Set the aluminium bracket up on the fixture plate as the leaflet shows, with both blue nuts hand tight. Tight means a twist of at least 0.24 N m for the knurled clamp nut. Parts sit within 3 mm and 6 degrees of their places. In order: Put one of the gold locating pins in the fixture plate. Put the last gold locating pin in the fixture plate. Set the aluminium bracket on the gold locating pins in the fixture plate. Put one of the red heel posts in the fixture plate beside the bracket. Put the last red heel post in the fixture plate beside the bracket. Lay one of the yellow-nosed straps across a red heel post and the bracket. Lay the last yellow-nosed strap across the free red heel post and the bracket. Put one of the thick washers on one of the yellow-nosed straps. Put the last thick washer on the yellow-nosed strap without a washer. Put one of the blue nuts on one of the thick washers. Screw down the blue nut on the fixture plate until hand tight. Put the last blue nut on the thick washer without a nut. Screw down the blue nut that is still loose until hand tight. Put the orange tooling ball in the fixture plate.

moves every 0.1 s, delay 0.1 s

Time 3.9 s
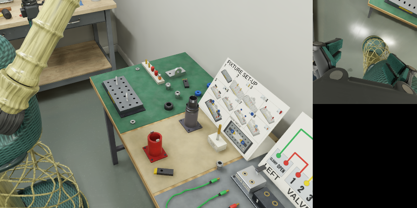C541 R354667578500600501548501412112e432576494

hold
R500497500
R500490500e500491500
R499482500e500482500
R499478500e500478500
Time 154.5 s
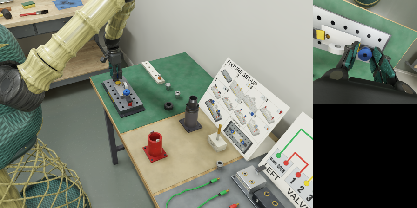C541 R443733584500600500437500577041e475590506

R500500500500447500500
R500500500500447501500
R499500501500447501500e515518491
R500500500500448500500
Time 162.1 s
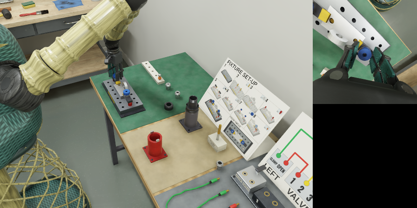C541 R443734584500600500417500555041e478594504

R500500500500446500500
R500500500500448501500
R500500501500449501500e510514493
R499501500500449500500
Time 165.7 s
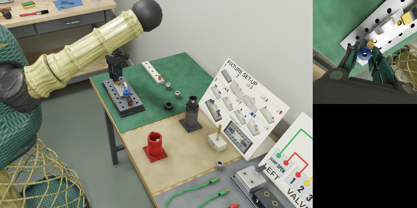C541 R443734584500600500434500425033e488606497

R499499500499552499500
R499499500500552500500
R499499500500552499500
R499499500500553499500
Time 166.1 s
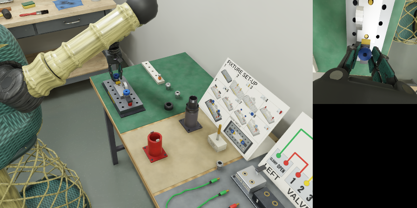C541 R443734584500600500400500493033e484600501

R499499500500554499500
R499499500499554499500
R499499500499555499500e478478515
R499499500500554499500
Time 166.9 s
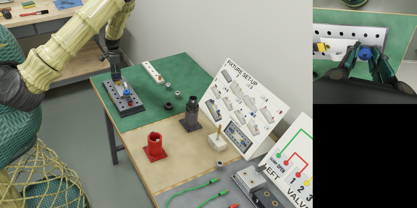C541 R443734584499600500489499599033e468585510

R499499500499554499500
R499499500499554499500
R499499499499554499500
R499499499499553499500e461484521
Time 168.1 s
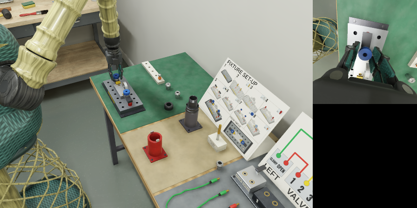C541 R442734584500600500595500532041e444572524

R500500500500492500500
R500500500500470500500
R500500500500452501500
R501500500500446501500
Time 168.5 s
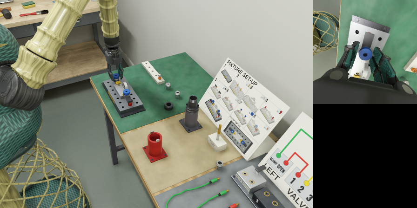C541 R442734584500600500586500551041e447574522

R500500500501445501500
R499500501501445500500
R499500500500446500500
R500500500500446501500e528521484
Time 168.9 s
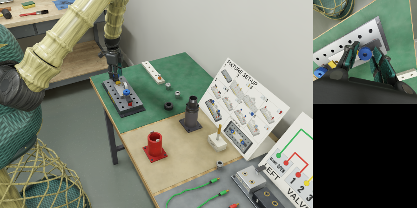C541 R442734584500600500510500599041e467584511

R500500500500445501500
R500500500500446500500
R499500500500446500500
R499500500500447501500
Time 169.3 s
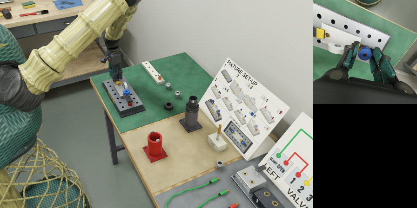C541 R443733584500600500434501575041e477593505

R500500500500448501500
R500500500500449501500
R499500501500448501500
R499500500500448500500
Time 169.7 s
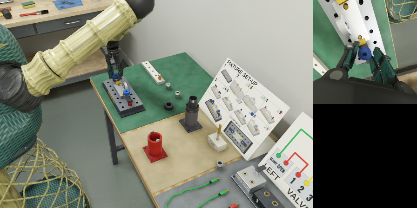C541 R443734584500600500400500505041e485602500

R500500500500448500500
R500500500500448501500
R500500500500448501500
R499500500500448501500
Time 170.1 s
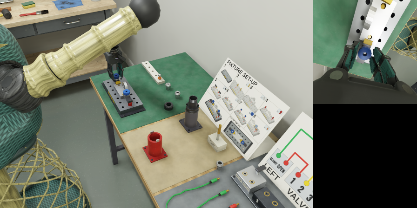C541 R443733584500600500420500440041e488607498

R499500501500448501500
R499500500500447500500
R500500500501448500500
R500500500500448501500
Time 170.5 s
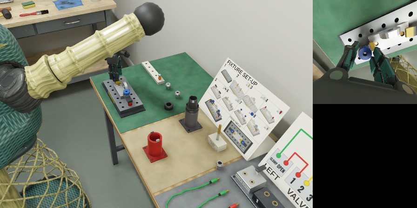C541 R443733584500600500497500400041e493613495

R499500500500448501500
R499500501500448500500
R500500500500448500500
R500500500500448500500
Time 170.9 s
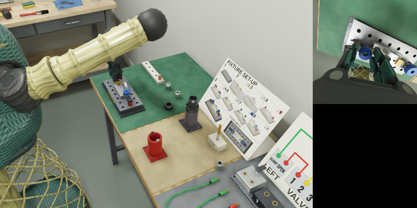C541 R443734584500600500569500427041e495618493

R500500500500449500500
R499500500500458500500
R499500500500477500500
hold
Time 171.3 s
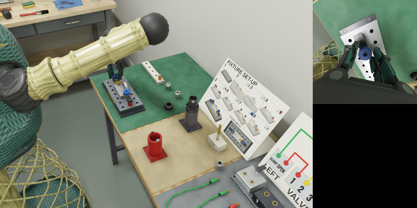C541 R443734584500600500599500485041e496620492

hold
R500500501500501500483
hold
hold
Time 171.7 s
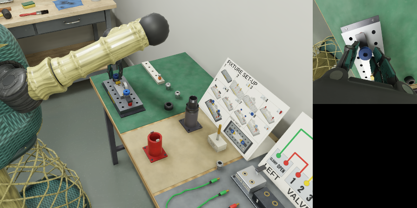C541 R443734584501600500599499487033e496620493

hold
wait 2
R499499500500521500500
R499499500500542500500
R498499500500549500500
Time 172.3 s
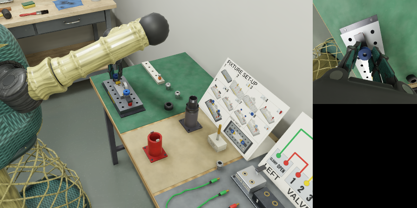C541 R443734584500600500594500466033e495619493

R498499500500551500500
R498499500500551500500
R498499500500550500500
R498499500500550500500
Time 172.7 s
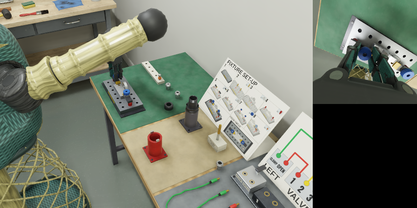C541 R443734584500600500545500411033e493615494

R498499500500551500500
R498499500500551499500
R498499500500552499500
R498499501500553500500
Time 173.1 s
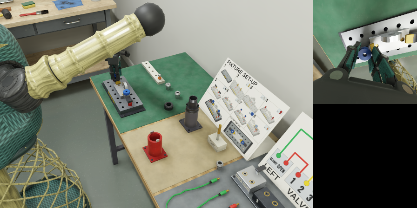C541 R443734584501600500470500405033e490610496

R498499501500553500500
R498499501500553500500
R498499501500552500500
R498499501500553500500
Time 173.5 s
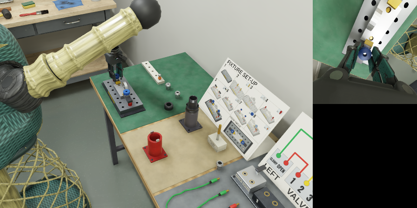C541 R443734584500600500411500454033e487605499

R499499501500554499500
R499499500500553499500
R499499500500553499500
R499499500500553499500
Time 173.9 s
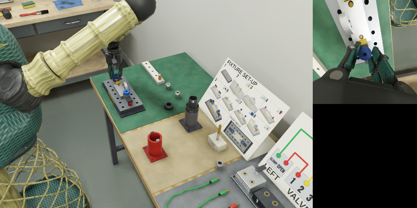C541 R443734584500600500403500523033e483600501

R499499500500553499500
R499499500500553499500
R499499500499553499500e474477516
R499499500499553499500
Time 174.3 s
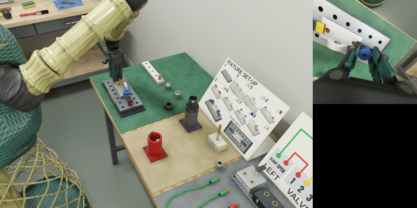C541 R443734584500600500457499590034e473589507

R499499500499553499500
R499498500500553499500
R499499500500553499500
R499499500499554499500
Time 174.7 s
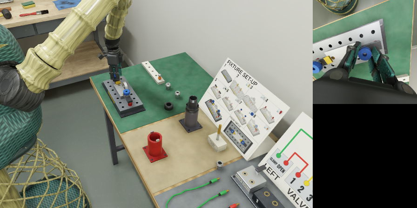C541 R443734584500600501534499594034e461580515

R499499500500554500500
R499498500500540500500
R499498500499518500500
R499499499499504500500
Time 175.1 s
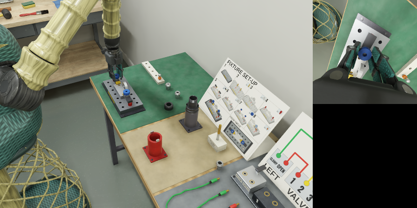C541 R443734584500600500585500553034e451575520

hold
R499499499500500500515
R499499500500500500508
hold
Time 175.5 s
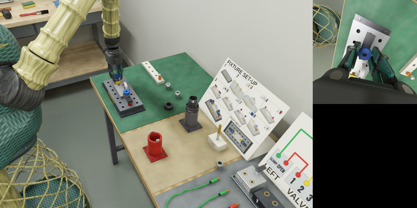C541 R443734584500600500585500552039e451575520

hold
hold
R500500500500490500500
R500500500500474500483
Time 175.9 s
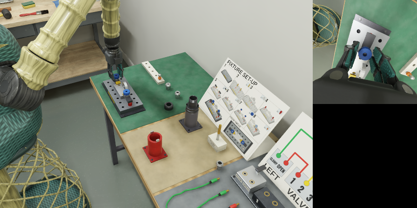C541 R443734584500600500584500554041e452576519

R500500499500474500500
R500500499500488500500
hold
hold
